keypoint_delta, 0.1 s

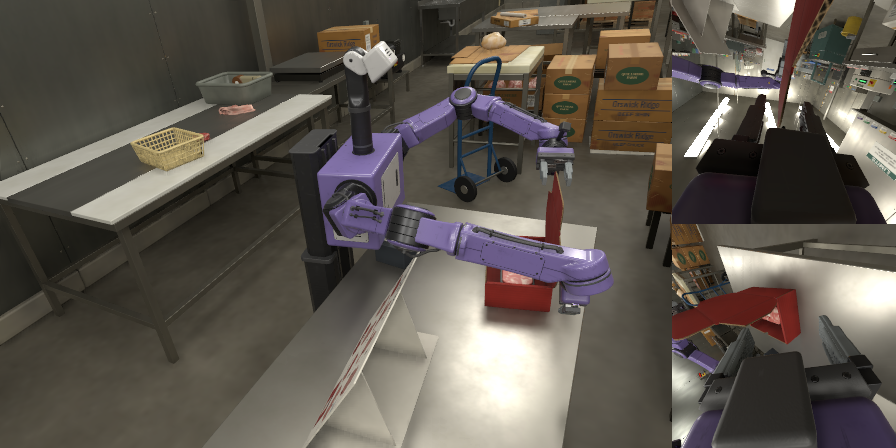R 430 689 839, 21 70 68, -20 71 -67, 94. L 535 594 1181, -30 21 -93, 95 3 -30, 50. Base. Camera 883, -6 49 87, 99 12 0

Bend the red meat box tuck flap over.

R501500501500501499500501499 L500500500 B500500500
